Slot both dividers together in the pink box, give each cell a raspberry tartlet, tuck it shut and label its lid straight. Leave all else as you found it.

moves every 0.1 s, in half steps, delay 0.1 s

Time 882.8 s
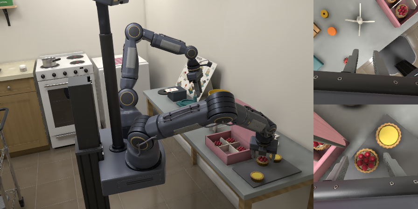C522 R611686529518591538591500457073e547592467 L550636618519598491457500410029e466551626

R498512499
hold
hold
hold
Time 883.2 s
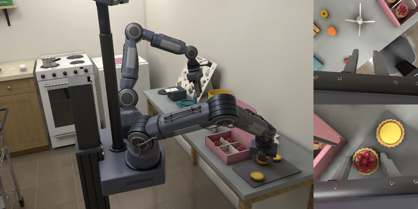C522 R611690529518591538590500457060e548594467 L550636618519598491457500410029e466551626

hold
hold
R498498499500500500497
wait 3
R497500501500500500497
hold
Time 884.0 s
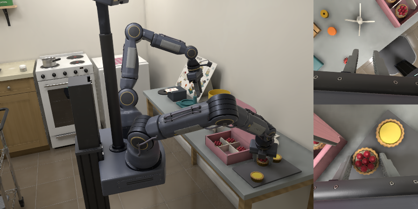C522 R611689529518591538590500457057e548594467 L550636618519598491457500410029e466551626

R498498499500498500497
hold
hold
R499498502501502498497
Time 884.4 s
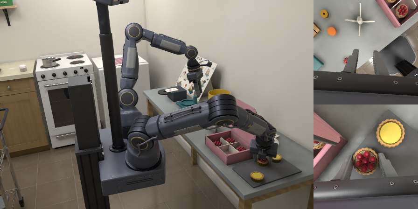C522 R611690529517591538591500458052e548594467 L550636618519598491457500410029e466551626

hold
R498498499500500500500
R496486499500500500497
R498466499500500500500
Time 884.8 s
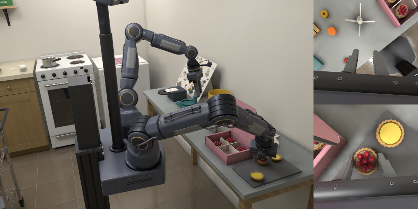C522 R611690529518591538590500457049e548594467 L550636618519598491457500410029e466551626

R493442489500504500500
R482428471500510500500
R466428449500520500497
R449440437500528500496
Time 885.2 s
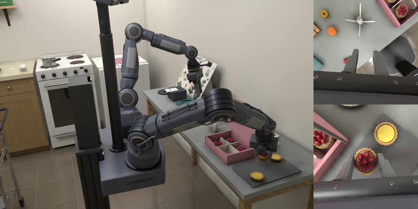C522 R610680527519591538589500454047e543587465 L550636618519598491457500410029e465551626

R432454442500534500508
R424464467500536500500
R423470503499536502508
R423476536499538502500
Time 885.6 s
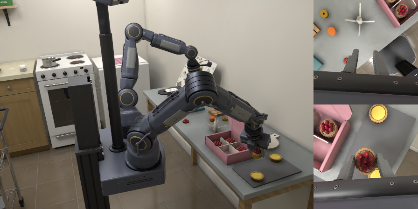C522 R597669516528590533576500435045e527571463 L550636618519598491457500410029e466551626

R430482561500536500500
R437488576500536500500e478454581
R450494578499534502500
R460496573500536500500
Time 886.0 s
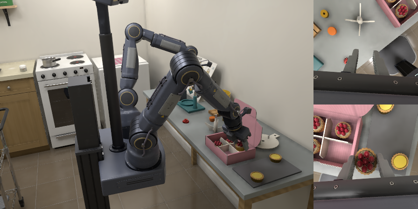C522 R583666527535590524557500418044e518558477 L550636618519598491457500410029e466551626

R466496565500534500500
R475496553500526500500
R484498537502516501500
R492498518502508501500
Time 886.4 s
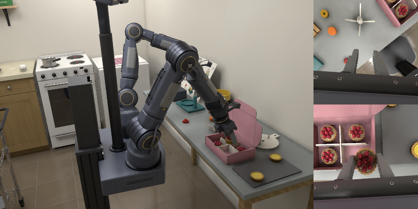C522 R576665540539591515537499407044e517554493 L550636618519598491457500410029e466551626

hold
hold
hold
R500516513
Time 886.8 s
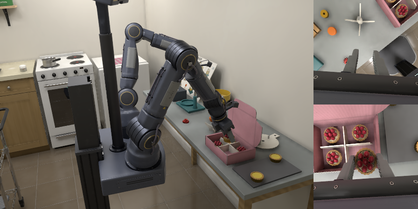C522 R575665542540591514533500406044e516554495 L550636618519598491457500410029e466551626

R503538524
R503564522
R504578514
R500580506
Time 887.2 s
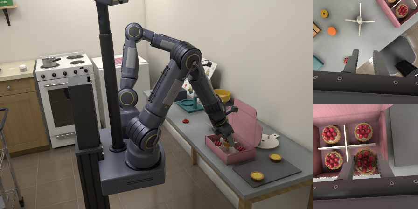C522 R576675546539591514534500406044e521556504 L550636618519598491457500410029e466551626

R496574501
R494556498
R498534499
R501518496
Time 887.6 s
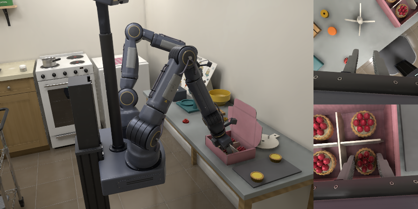C522 R576689547539591514534500406044e521564533 L550636618519598491457500410029e466551626

R501506496501500498513
hold
hold
hold
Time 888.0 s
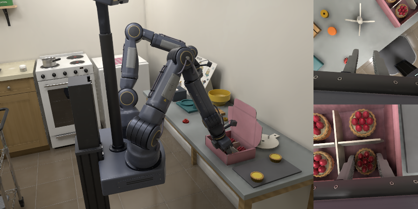C522 R576691547540590514534500406044e519567540 L550636618519598491457500410029e466551626

hold
hold
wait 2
R489480494 L512492483502508501500
R479456493 L526486464506516502500
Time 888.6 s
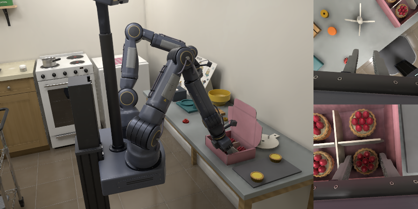C522 R576691547540590514534500406057e519567540 L550636618519598491457500410029e466551626

R468432488499500502500 L544478441510524503500
R463416484499496502500 L557472428512530502500
R472416483499484502500 L566470418514536502500
R479434487496470505500 L566472420515536500500
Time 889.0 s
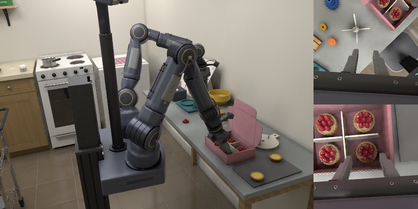C522 R571678545540591515534500406057e518556513 L559632608516598494443504418029e475552624

R489440488496464507500 L568476419515536500500
R497442489495462509469 L567478423513534498500
R502442488495460509500 L568480421513536498500
R507446490496460507500 L569484422514536496500
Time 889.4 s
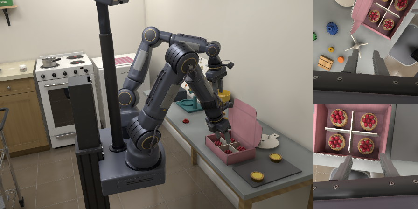C522 R569665542531593520555499416057e516554487 L573627591515599500424511436029e491556616

R514448490496460505500 L570490420514536496500
R518450489494462504500 L567494423512534495500
R522454490492462506500 L553498439510526495500
R528456490492460506500 L538500455506520496500
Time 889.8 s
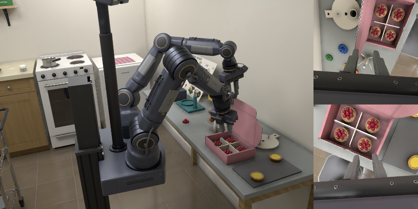C522 R571654539521595524575500434026e514556478 L588625575517598506411518458029e506563604

R535460490492462504500 L519500479503510497500
R537464491493462502500
R540468492493462502500
R545472491492462504500
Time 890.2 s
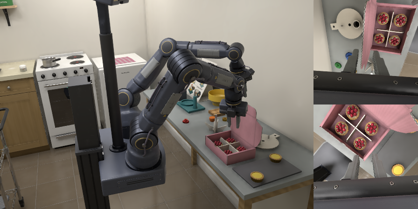C522 R579646537511597523591500458026e518558476 L593625569519598507408521467029e511567598

R551474493491462501500
R552478494491464501500
R551484498492464499500
R551488498492462499500
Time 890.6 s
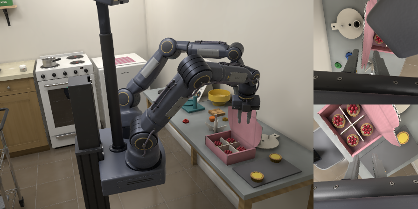C522 R589640535503598520599500484026e527564477 L593625569520598507408521467029e511567598

R551490500492462499500
R550494501490464499500
R547496503490464497500
R547498505492464498500
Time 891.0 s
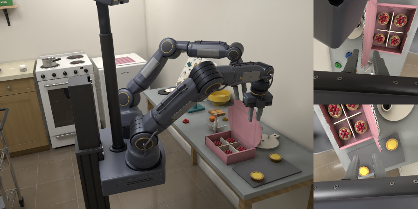C522 R600638535498599514599500511026e537571482 L593625569520598507408521467029e510567598

R537500503494470498500
R526502504494480498500
R512500502497490497500
hold
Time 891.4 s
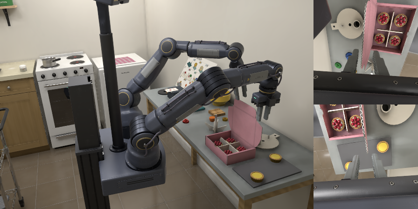C522 R608639535497600509595500532026e544577489 L593625569520598507408521467029e510567598

hold
R498498499500500500500
hold
R497498501
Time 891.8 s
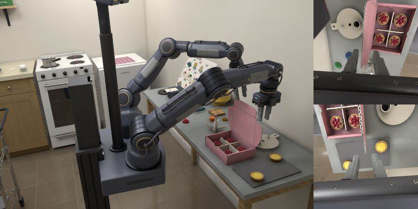C522 R609639536497600508594500533026e544577489 L593625569520598507408521467029e510567598

hold
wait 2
R497496503 L495498503
hold
hold
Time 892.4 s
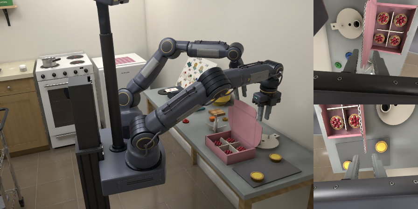C522 R609639536497600508594500533026e544577489 L593625569520598507408521467029e510567598

hold
R497514501 L501512503
R496530505 L503526505
R496548505 L506542508
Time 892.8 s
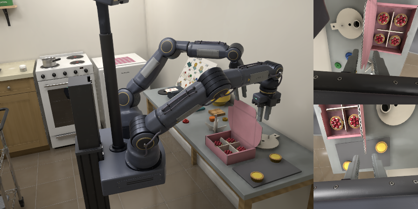C522 R609640536497600508594500533026e544577489 L593626569520598507408521467029e510567598

R496556507500500500490 L506548506500500500490
R494550504 L505544504
R494534504 L503532503
R495516503 L501516503
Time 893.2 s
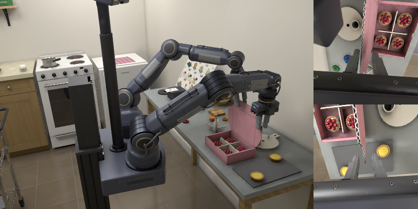C522 R609651537497600508594500533025e546580489 L595636570519598507408521467020e513569599

R497504501
L497498501
R497498501500500500484 L497498501500500500480
hold
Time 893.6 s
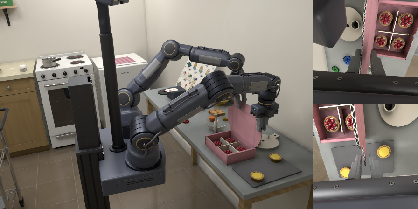C522 R609652537497600508594500533009e546580488 L595637570520598507408521467013e513570599

hold
hold
L496500501501500498500
L496502501502500492500
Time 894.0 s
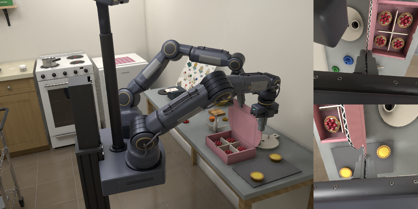C522 R609652537497600508594500533002e546580488 L596637571519598507408520467001e513570599

L494502500506500483500
L494504500509500473500
L492504499511500466500
L492506499512500464500
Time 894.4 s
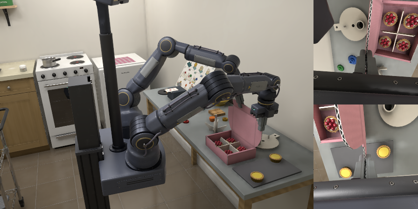C522 R609652537498600509594499533002e546580488 L595637570532594512412534469001e509566599

L492506499512500464500
L492506499514500463500
L492508499514500464500
L492508499514500464500
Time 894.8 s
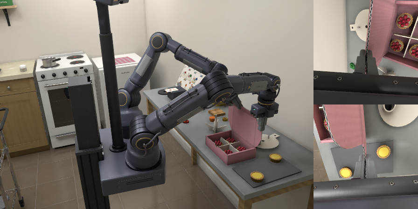C522 R609652537498600509594499533002e546580488 L594638570556580520424560473001e500559595

L492508499514500464500e475492446
L494510500514498464500
L494510500513498466500
L494508500511498474500
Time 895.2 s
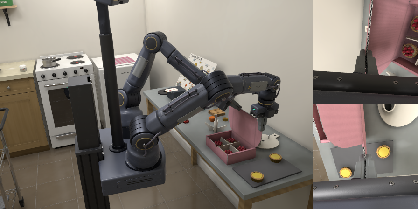C522 R609652537498600509594499533002e546581488 L593639569575561526443579479001e493556584

L496506501507498483500
L497504501503500499500
L499502502496500513500
L501500504491500527500
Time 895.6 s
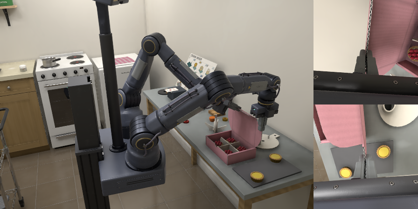C522 R609652537498600509594499533002e546581488 L592639569580553528450585482001e491557576

L503498505489500534500
L501498503488500532500
L501500503491500522528
L497502501496500511500
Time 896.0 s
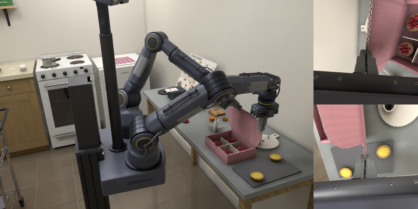C522 R609652537497600508594500533002e546581488 L593638570567571524433571476001e494556587

L497502501
hold
hold
hold
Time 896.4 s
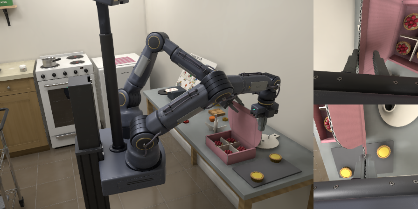C522 R609652537497600508594500533002e546581488 L593639570564573523431568476030e496557589

L497496501497500501500
L494488500496500505500
L487478500496500513500
L481464500493500523500
L477458507488500530500
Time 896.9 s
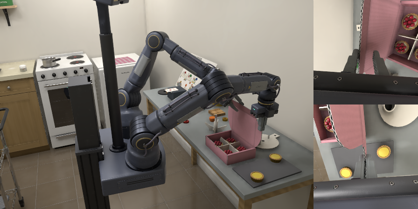C522 R609652537497600508594500533002e546581488 L592637569561576522428565475029e496556592

L474468529486500531500
L472486554483502532500
L472496573484502531500
L472502579484502531500
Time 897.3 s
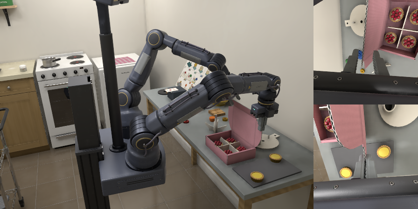C522 R609652537497600508594500533002e546581488 L587631575543589514416545470029e496556603

L474504582483502532500
L479508577483502532496
L496520564481500532500
L511532550484500531500
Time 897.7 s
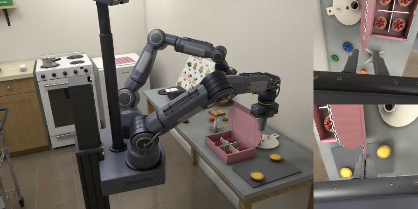C522 R609652537497600508594500533002e546581488 L583632591522598502408521467029e497559614

L520534530488502524500
L518528516493502517500
L508514507496500507500
hold
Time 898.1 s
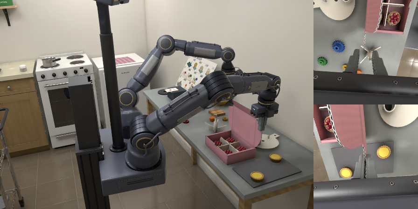C522 R609652537497600508594500533002e546581488 L586638598504600492406501467025e507568618

L497498501
hold
hold
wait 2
L499512497
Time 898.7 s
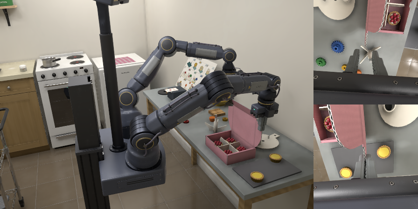C522 R609652537497600508594500533002e546581488 L587639599503600492406500466025e508569618

L499530497
L499548497
L499554497500500500490
L499548496
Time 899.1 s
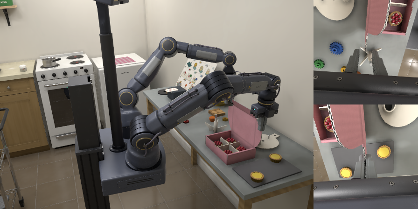C522 R609652537497600508594500533002e546581488 L587645598503600492406500466025e509570618

L499536497
L498518499
hold
L498498499
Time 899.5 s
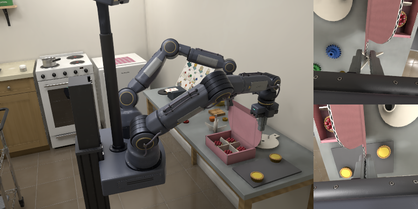C522 R609652537497600508594500533002e546581488 L587652598503600492406500466015e511572618

L498498499500500500484
hold
hold
hold
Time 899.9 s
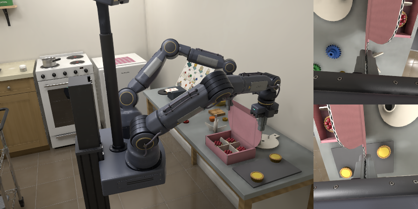C522 R609652537497600508594500533002e546581488 L587652598503600492406500466002e512572618

L496498501500498500500
R494498500501508498500 L494498498501492498500
R490498499501518498500 L490498497501482498500
R486498498501528496500 L487500494501472498500
R484500497501536496500e487486487 L485500493501464496500
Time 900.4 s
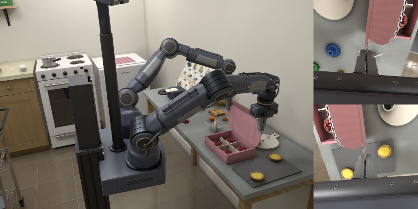C522 R608652537498600509596499528002e545579488 L586652597504600492408501461001e510571618

R482500498503540497500 L484500491501460496500
R482500498503542497500 L484500491499458496500
R481500500503542499500 L485500489499460496500
R481500500503540499500 L485500489499460497500
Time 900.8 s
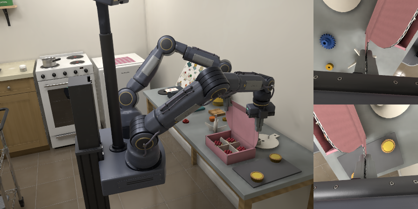C522 R605653537504599510600496501002e541575485 L584653596509599495422504437001e507566616

R480500502503540497500 L487500487499460497500
R482500503503540497500 L487500487499460496500
R482500505503540497500 L487500487499458496500
R482500505504540499500 L488500486499460496500
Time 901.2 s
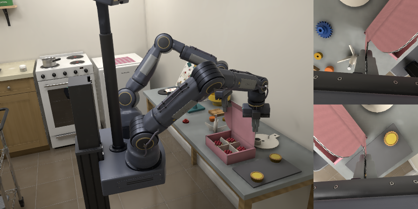C522 R601653537509599511596495472002e537570485 L581653594513599497443505418001e503563613

R484500505504540499500 L490500486497460495500
R484500505505540497500 L490500486497460495500
R481502507506540496500 L490502486498460493500
R481502507506538496500 L488502486498462493500
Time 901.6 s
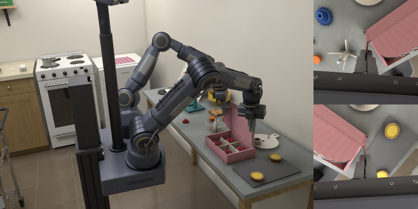C522 R598653537514598511583494445002e533567486 L579653591517598500470506405001e501560608

R479504506509538492500 L486504485499462489500
R477504505509538490500 L487504483498462487500
R475506505512538489500 L485506482499462485500
R479506506512536489500 L487506483499464485500
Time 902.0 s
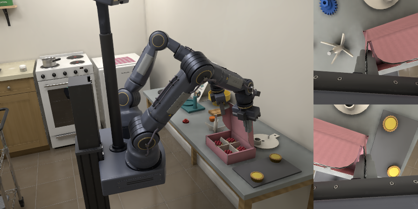C522 R595654539522597511565494424002e528562487 L577654588524597505498506400001e497557602

R481508507512536489500 L486506485497464484500
R479508506514534490500 L488508486497466482500
R477514501516528482500 L484514484499472477500
R473518498516522476500 L478518484504478470500
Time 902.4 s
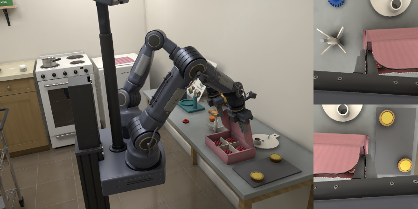C522 R591656540533593513543497410002e522558488 L575656585534594511524503403001e493555594

R476516496513514479500 L478516489504486476500
R484512497509508486500 L485512493503492484500
R490510499506506487500e488490525 L490510497502494486500
R490508499506504487500e485490533 L489510496502496486500
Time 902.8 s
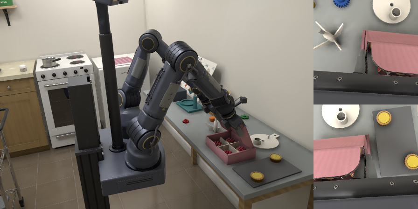C522 R587659539549586517532500405002e516554493 L571659582548586517535499406001e488554579

R488508498506504487500e483490545 L487510496504496487500
R486510498505504491500e487494540 L488508498504496489500
R487510496502504492500e498500518 L490508499504498489500
R490512497502502492500e508504501 L492508499504500489500
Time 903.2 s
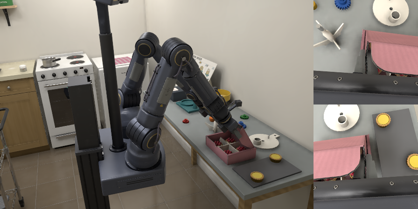C522 R585661539557580520531502405002e512552500 L569661581556581520537498407001e484556567

R490514497502500492500e516508490 L492510499506500489500
R490514497502498492500e520510483 L492508499506500489500
R490510497502498492500e521510480 L492508499506500489500
R490510497502500494500e520510483 L492508499505500491500
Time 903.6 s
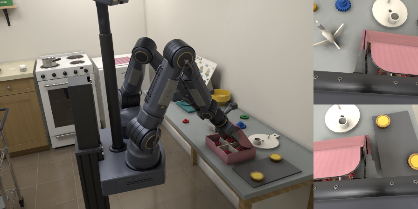C522 R584663538563575522531502405002e515553497 L568663581561576522536498407001e481561556

R492510498502500492500e520512483 L492508499505500491500
R489518494502498486500e538526474 L488516498509502484500
R485528493504496474500e565546466 L484526499512504475500
R485528493504496474500e574556467 L484526497515504473500
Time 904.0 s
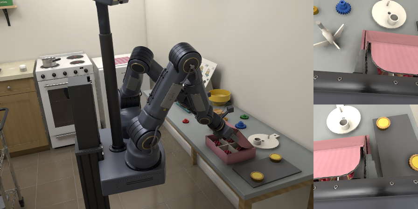C522 R582665538569568524532501405002e521556492 L567665581568570524535499406001e477569542

R487524496504496482500e565558460 L488520498511502478500
R492518499501498490500e558566432 L491514501507502485500
R494510500500500494500e537554438 L495508503505500491500
Re513526466
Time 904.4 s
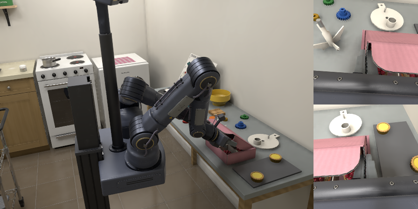C522 R580669537579554528534499406002e535569482 L564670580578556528533501405001e469594522

hold
hold
L497500501501500498500
hold
